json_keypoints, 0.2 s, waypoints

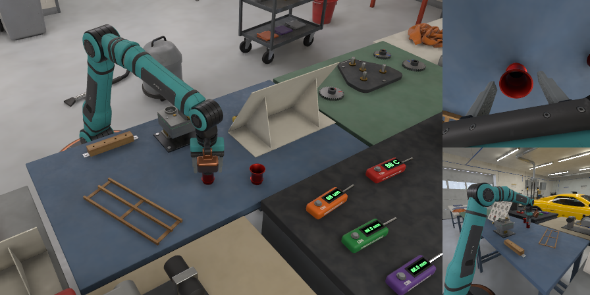R 667 460 59, 0 0 -100, 12 99 0, 74. Base. Camera 1762 331 1030, -77 12 -62, 16 99 0
{"arm": {"points": [666.8, 460.7, 179.4, 661.2, 413.5, 59.6, 672.4, 507.1, 59.3]}, "base": [0.0, 0.0, 0.000]}

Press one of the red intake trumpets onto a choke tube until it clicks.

{"arm": {"points": [666.5, 460.7, 179.8, 663.4, 433.4, 59.9, 669.8, 487.3, 59.7]}, "base": [0.0, -0.1, 0.000]}
